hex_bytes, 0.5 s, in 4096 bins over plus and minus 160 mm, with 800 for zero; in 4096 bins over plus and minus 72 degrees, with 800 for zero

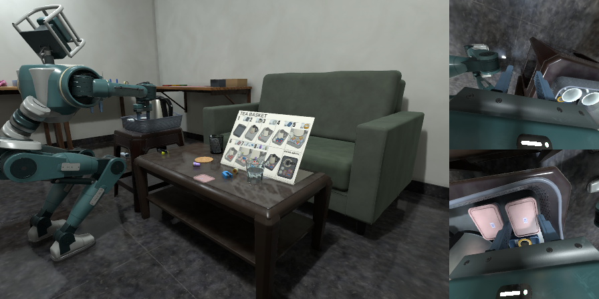R -528 257 1629, 0 100 0, -62 0 -78, 55. L -833 180 1638, 0 100 0, 66 0 75, 45. Base. Camera 817, 0 26 96, 100 1 0

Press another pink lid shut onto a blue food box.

80080080D800800800B49800800800800800800970800800800
